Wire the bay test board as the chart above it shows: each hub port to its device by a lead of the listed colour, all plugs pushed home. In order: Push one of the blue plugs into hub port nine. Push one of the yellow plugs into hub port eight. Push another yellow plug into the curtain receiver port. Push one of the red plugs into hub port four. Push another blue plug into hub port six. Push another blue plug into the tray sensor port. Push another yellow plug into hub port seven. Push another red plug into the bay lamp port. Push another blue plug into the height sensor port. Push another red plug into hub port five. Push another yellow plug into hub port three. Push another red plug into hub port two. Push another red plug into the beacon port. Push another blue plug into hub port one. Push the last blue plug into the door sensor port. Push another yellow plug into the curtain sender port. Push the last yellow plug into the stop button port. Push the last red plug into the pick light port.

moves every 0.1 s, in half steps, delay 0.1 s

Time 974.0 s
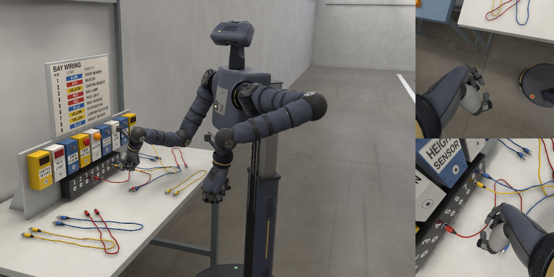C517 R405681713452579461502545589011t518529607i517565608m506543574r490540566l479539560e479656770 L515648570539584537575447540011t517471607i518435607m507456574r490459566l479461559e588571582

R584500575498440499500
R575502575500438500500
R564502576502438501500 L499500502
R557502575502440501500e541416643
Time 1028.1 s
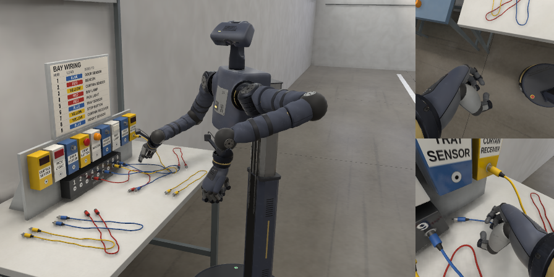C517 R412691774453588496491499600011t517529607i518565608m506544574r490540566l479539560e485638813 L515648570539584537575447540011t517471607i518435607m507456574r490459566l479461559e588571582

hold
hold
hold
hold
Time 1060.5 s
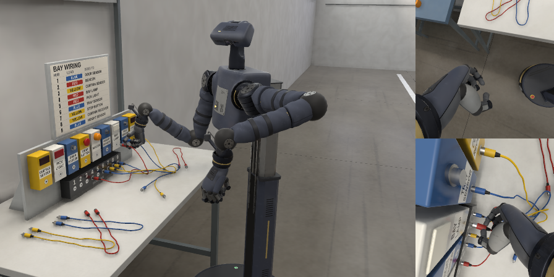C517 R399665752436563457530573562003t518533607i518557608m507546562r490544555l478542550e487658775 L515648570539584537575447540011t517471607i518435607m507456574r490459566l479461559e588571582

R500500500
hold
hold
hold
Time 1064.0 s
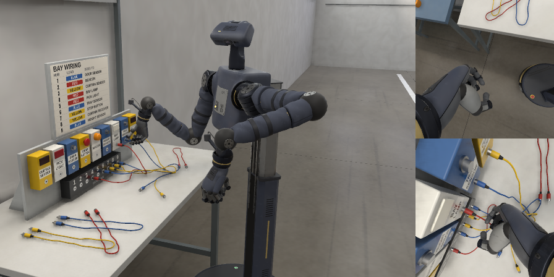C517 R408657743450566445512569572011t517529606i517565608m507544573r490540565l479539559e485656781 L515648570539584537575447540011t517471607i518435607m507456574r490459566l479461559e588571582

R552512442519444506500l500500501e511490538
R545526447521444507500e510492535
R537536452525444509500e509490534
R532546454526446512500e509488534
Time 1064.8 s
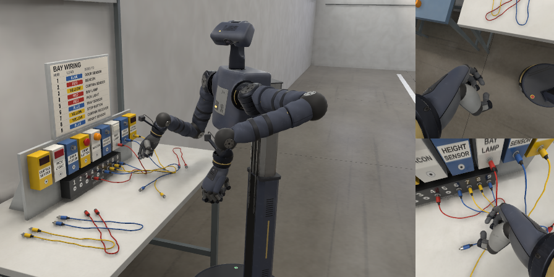C517 R425673723482582446444537574010t518529606i517565608m507544574r490540566l478539560e488652793 L515648570539584537575447540011t517471607i518435607m507456574r490459566l479461559e588571582

R520540459523450524500
R518536459520452527500e492488519
R517534461517454527500
R512538470513464523500
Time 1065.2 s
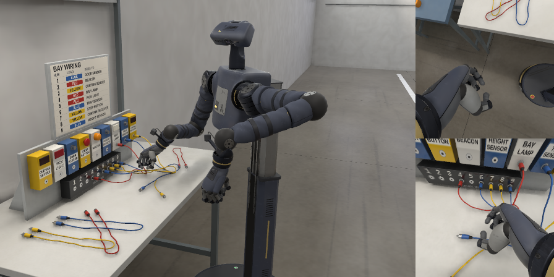C517 R430683713484588455413509548010t518529606i517565608m507544574r490540566l479539560e487650798 L515648570539584537575447540011t517471607i518435607m507456574r490459566l479461559e588571582

R510540478507474517500
R506536489504484509500
R504526497
R501512498
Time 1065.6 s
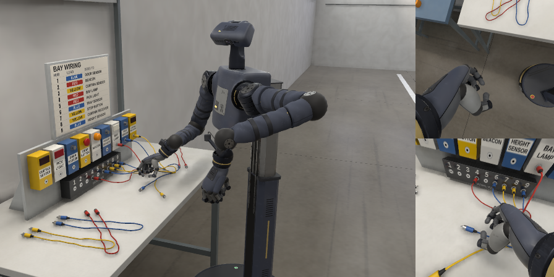C517 R431690710483589457407500536010t518529606i517565608m507544574r490540566l479539560e488649798 L515648570539584537575447540011t517471607i518435607m507456574r490459566l479461559e588571582

R500504500499500502500
hold
hold
R496506491
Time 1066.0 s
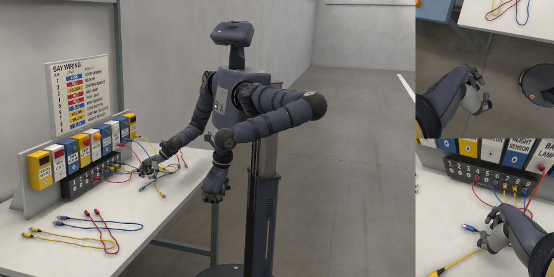C517 R431691710483588457407499536010t518529606i517565608m507544574r490540566l479539560e488650799 L515648570539584537575447540011t517471607i518435607m507456574r490459566l479461559e588571582

R490514481
R485526469500502500500
R483534464e488516459
R488536471
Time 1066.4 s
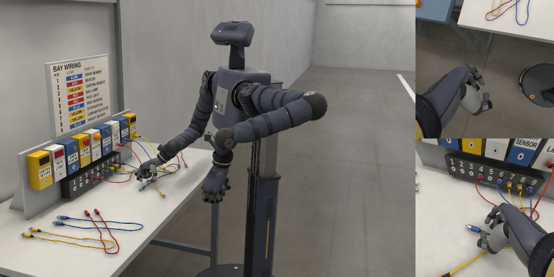C517 R428696704482588457407499537010t518529606i517565608m507544574r490540566l479539560e487653792 L515648570539584537575448540011t517471607i518435607m507456574r490459566l479461559e588571582

R493530483
R497524494
R499514497
R500506500
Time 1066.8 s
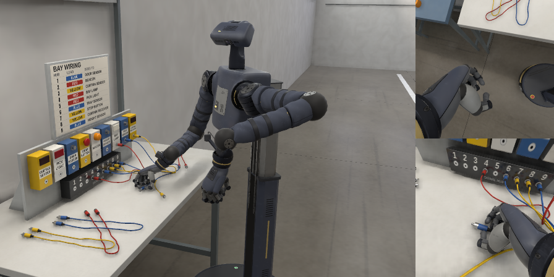C517 R427701701482588457407499537010t518529606i517565608m507544574r490540566l478539560e487654789 L515648570539584537575447540011t517471607i518435607m507456574r490459566l479461559e588571582

hold
Rt500504500i501496500
Ri501495500
Ri501495500
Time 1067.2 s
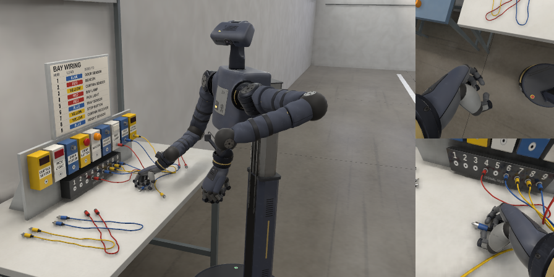C517 R427701701482588457407499537006t518532606i518562608m507544574r490540566l479539560e487654789 L515648570539584537575447540011t517471607i518435607m507456574r490459566l479461559e588571582

Rt499502500i500495500
Rt499497500i500497500
Rt500500499i500497499r500500499
R502504501t500504498i501495497m500500498r500500498l500500498
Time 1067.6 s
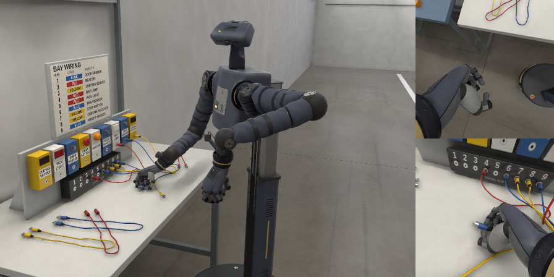C517 R427701701482588457407499537005t518531606i518559608m507544574r490540566l479539560e487654789 L515648570539584537575447540011t517471607i518435607m507456574r490459566l479461559e588571582

Rt500507498i501494497m500500497r500500497l501500497
Rt500506498m500500497r500500497
Rm500500497r500500497l501501497
Rt500507497i501492496m500500497r500500497
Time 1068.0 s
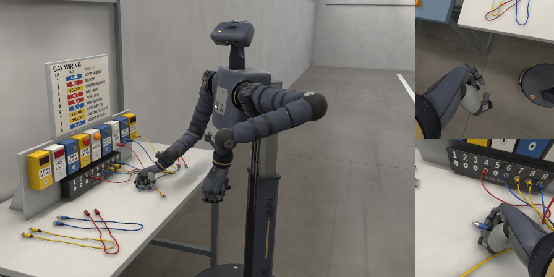C517 R427701701482588457407499537003t518533606i518558607m507544570r490540562l479540556e487654789 L515648570539584537575447540011t517471607i518435607m507456574r490459566l479461559e588571582

Rt501514494i503487493m500500497r500500497l500500498
R499500502t502519490i504482489m500500497r500500497l500500498
R499490502t502519489m500500497l500500498
R499476502t502518490m500500497r500501498l500501498
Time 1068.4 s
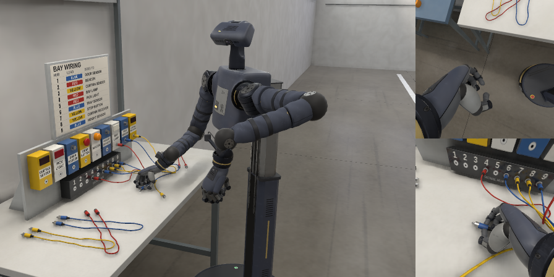C517 R427701701482588457407499537001t518534605i518558607m507544566r491540559l479540554e487654789 L515648570539584537575447540011t517471607i518435607m507456574r490459566l479461559e588571582

R497458501498502499500t502513493i503486492m500500497r500501498l500501498
R496448500497506496500t501508496i502490495l500501498
R489450503495516493500m500501498r499501499e488500489
R482458504491526491500l500501499e491506479
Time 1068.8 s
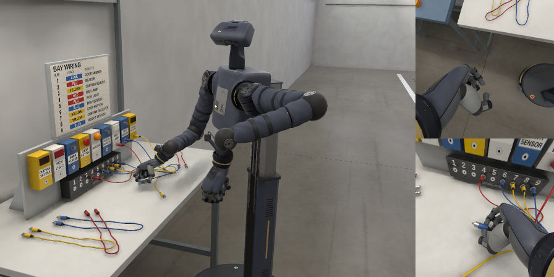C517 R427692701483588456408502540002t518534606i518558608m507544563r491541557l478541551e486654789 L515648570539584537575447540011t517471607i518435607m507456574r490459566l479461559e588571582

R474468506488534489500r499502499e497512469
R471476507486540488500e501514460
R470480509483544489500e503514456
R470480509481544489500e503512456
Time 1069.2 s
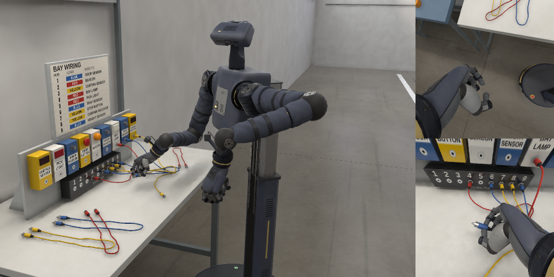C517 R421685703478585453423514562002t518534606i519558608m507545562r490542556l478542551e485656783 L515648570539584537575447540011t517471607i518435607m507456574r490459566l479461559e588571582

R469480511481544489500e502512455
R470478513482546490500e502510455
R471478516481546492500e501508457
R470478518479544493500e500506462
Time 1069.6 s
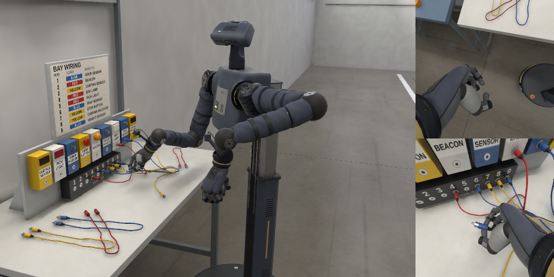C517 R413680706465579450453532583002t518534606i519558608m507545562r490543556l478542551e486659771 L515648570539584537575447540011t517471607i518435607m507456574r490459566l479461559e588571582

R469478519478544495500e500504463
R471476520480544496500
R470474525479544497500
R473474529477544496500
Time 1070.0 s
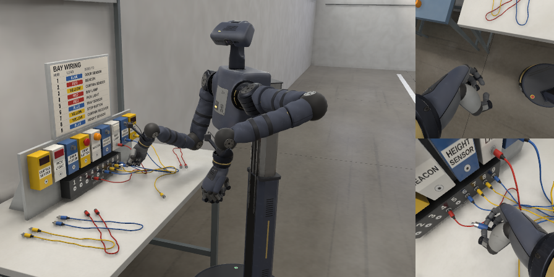C517 R406675710452572451483547586002t518534606i519558608m507545562r490543556l478542551e486659763 L515648570539584537575447540011t517471607i518435607m507456574r490459566l479461559e588571582

R475472537475542496500
R477468542474540497500e496498482
R477464551474538497500e494498490
R477462558474532497500e491498495
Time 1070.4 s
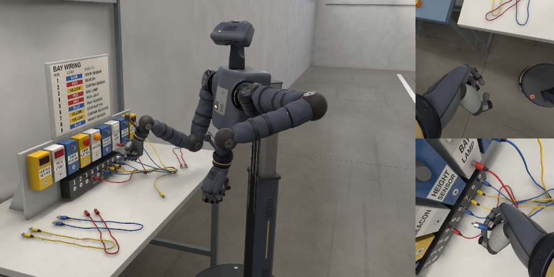C517 R401669718440566454507562578002t518534606i519558608m507545562r490543556l478542551e486659759 L515648570539584537575447540011t517471607i518435607m507456574r490459566l479461559e588571582

R474472556477522496500
R471484548483514498500
R467498535
R466508520497502501500
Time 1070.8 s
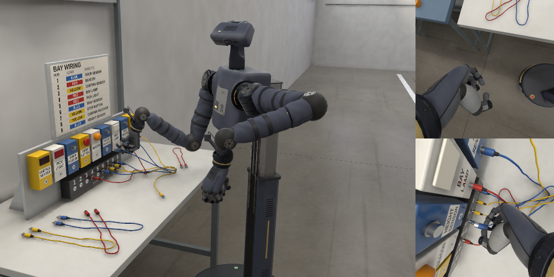C517 R394663730435560454520573566002t518534606i519558608m507545562r490543556l478542551e483659759 L515648570539584537575447540011t517471607i518435607m507456574r490459566l479461559e588571582

R474510511
R485506508
R494502503
hold
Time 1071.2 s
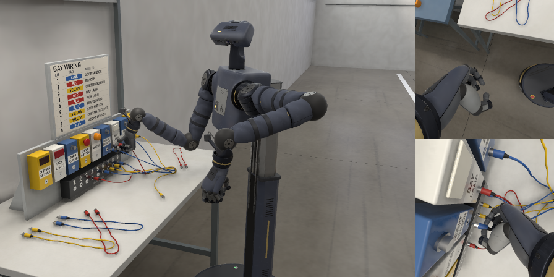C517 R390665732434559454520573565002t518534606i519558608m507545562r490543556l478542551e481658759 L515648570539584537575447540011t517471607i518435607m507456574r490459566l479461559e588571582

R500500500
hold
hold
R498500499499504497500
R494500499500506496500
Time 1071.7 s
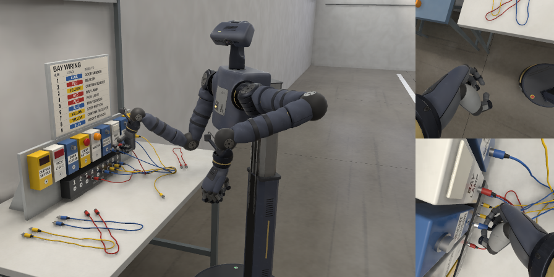C517 R390665732434560454520573565002t518534606i519558608m507545562r490543556l478542551e481658759 L515648570539584537575447540011t517471607i518435607m507456574r490459566l479461559e588571582

R492500498500508496500
R491500500497508496500
R490500501
R486498504
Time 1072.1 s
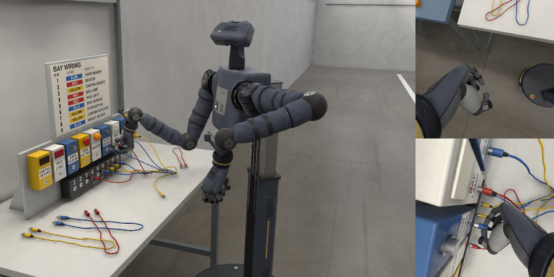C517 R387665732434561457526573563002t518534606i519558608m507545562r490543556l478542551e479657757 L515648570539584537575447540011t517471607i518435607m507456574r490459566l479461559e588571582

R488500505
R488500505
R485498506t502511495i502488493m500500501
R483498507t503513494i503487492
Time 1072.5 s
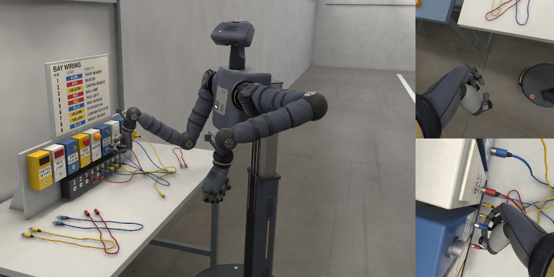C517 R386665732434561457526573563002t517534606i518558608m507545562r490543556l478542551e477656757 L515648570539584537575448540011t517471607i518435607m507456574r490459566l479461559e588571582

R482498508t503515493i503485491
R479498509t504516492i504483490e486494508
R480500507t504518490i504482488
R483500507t504519489i504481487
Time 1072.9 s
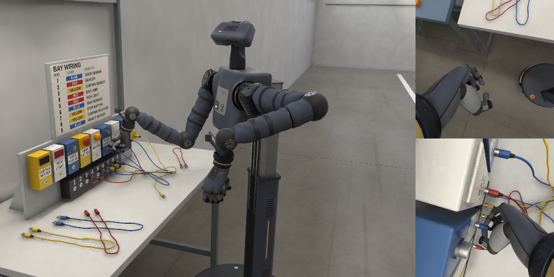C517 R384665733434561457526573563002t516535605i518558607m507545563r490543556l478542551e476656757 L515648570539584537575448540011t517471607i518435607m507456574r490459566l479461559e588571582

R483500507
Rt505519490
hold
Rt504519489i504481488
Rt503515492i503485491 L496498503
R485500506t501505498i501494498 L510500503500496500500
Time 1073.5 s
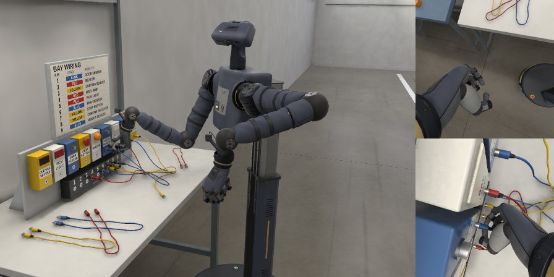C517 R384665733434561457526573563002t516535605i518558608m507545563r490543556l478542551e475655758 L516648570539584537575448540011t517471607i518435607m507456574r490459566l479461559e588571582

R489500503t500499500i500501500 L529500502500494500500
R495500502t501497501i500502500 L558498502500488500500
R503502499t501496500i500502499 L587498504501482498500
R510500499t501495502i500503500 L609500505501478498500
